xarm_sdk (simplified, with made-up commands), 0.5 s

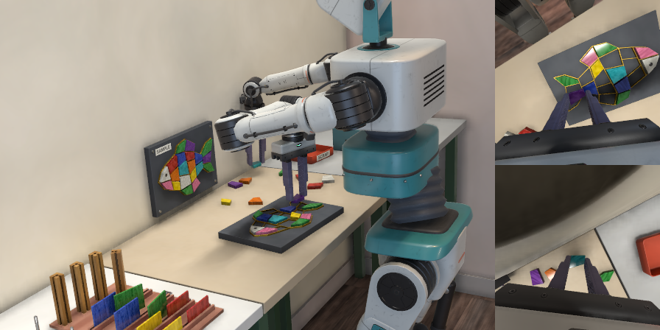R 647 -347 52, 9 -6 -99, -61 -80 -1, 34. L 351 -67 62, 0 0 -100, 37 93 0, 41. Base. Camera -524 1591 751, 50 -81 -30, -86 -51 -8
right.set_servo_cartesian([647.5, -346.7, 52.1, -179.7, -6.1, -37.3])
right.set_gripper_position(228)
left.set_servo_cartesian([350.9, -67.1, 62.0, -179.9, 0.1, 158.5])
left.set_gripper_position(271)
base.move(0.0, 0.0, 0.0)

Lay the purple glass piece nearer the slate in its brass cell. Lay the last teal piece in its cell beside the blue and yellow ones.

right.set_servo_cartesian([647.5, -346.5, 52.0, -179.7, -6.1, -37.3])
right.set_gripper_position(188)
left.set_servo_cartesian([339.9, -70.9, 56.3, -179.8, -0.2, 158.0])
left.set_gripper_position(234)
